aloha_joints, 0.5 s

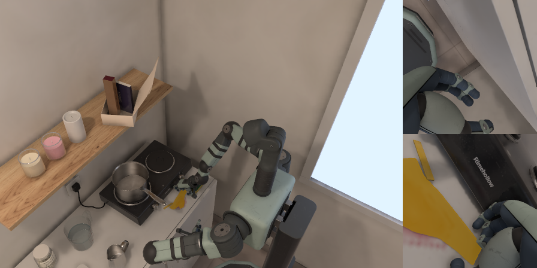R joints 84 23 42 94 17 39 -41, 494 -120 798, 0 -1 -100, 98 18 -1, 30, tips 13 10 91, 13 69 91, 5 37 62, -8 34 55. L joints 64 30 38 107 -25 21 57, 318 -6 808, 33 -94 -8, 3 -8 100, 29, tips 13 -18 105, 20 -60 105, 5 -60 105, -9 -34 55. Torso joints 832. Camera -161 812 2466, 36 -59 -73, -84 -55 4
[1.110, 0.528, 0.660, 1.869, -0.428, 0.363, 0.996, 0.36, 0.013, -0.018, 0.105, 0.020, -0.060, 0.105, 0.005, -0.060, 0.105, -0.009, -0.034, 0.055, 1.464, 0.403, 0.738, 1.635, 0.298, 0.678, -0.716, 0.37, 0.013, 0.010, 0.091, 0.013, 0.069, 0.091, 0.005, 0.037, 0.062, -0.008, 0.034, 0.055, 0.832]

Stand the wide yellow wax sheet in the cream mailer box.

[1.112, 0.528, 0.660, 1.871, -0.427, 0.364, 0.997, 0.37, 0.013, -0.018, 0.105, 0.020, -0.060, 0.105, 0.005, -0.060, 0.105, -0.009, -0.034, 0.055, 1.458, 0.400, 0.733, 1.630, 0.290, 0.678, -0.720, 0.25, 0.014, 0.017, 0.091, 0.014, 0.061, 0.092, 0.005, 0.037, 0.063, -0.008, 0.034, 0.056, 0.831]
